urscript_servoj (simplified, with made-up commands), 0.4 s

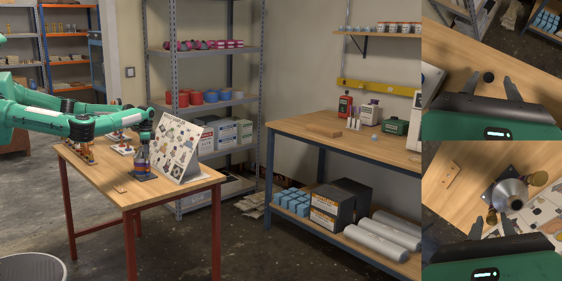R joints 78 30 -80 68 -101 90 -123, 728 -228 135, -2 0 -100, 34 94 -1, 40. L joints 61 27 -61 59 -148 72 61, 837 326 65, 47 27 -84, 49 -87 -1, 58. Torso joints 706. Base. Camera 331 -2049 788, 36 88 -30, 93 -38 0
right: servoj([1.3603, 0.5280, -1.4029, 1.1899, -1.7584, 1.5710, -2.1417])
right: rq_move(161)
left: servoj([1.0722, 0.4719, -1.0685, 1.0358, -2.5751, 1.2486, 1.0565])
left: rq_move(121)
set_torso([0.706])
set_base([0.000, 0.000, 0.0000])

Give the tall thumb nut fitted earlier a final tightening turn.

right: servoj([1.3602, 0.5283, -1.4028, 1.1886, -1.7577, 1.5715, -2.1433])
right: rq_move(254)
set_base([0.000, 0.000, -0.0004])
